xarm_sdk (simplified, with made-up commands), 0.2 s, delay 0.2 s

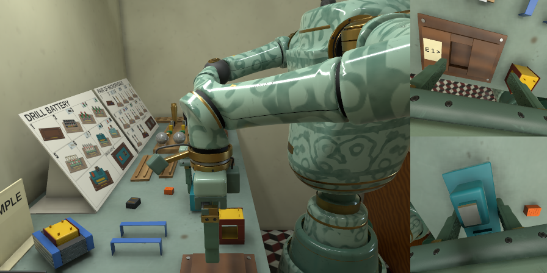R 411 111 836, -1 0 -100, 100 0 -1, 58. L 379 400 901, 0 0 -100, 0 -100 0, 110. Base. Camera 366 833 1198, 4 -96 -29, -100 -4 -3
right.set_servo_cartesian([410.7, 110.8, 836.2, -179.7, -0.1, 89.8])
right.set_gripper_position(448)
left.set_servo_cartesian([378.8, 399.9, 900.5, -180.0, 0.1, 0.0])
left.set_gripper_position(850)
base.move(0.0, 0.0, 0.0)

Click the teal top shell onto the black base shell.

right.set_servo_cartesian([411.0, 111.2, 868.0, -180.0, -0.3, 97.5])
right.set_gripper_position(372)
left.set_servo_cartesian([378.5, 399.9, 900.8, -180.0, 0.0, 0.0])
base.move(0.0, 0.1, 0.0)
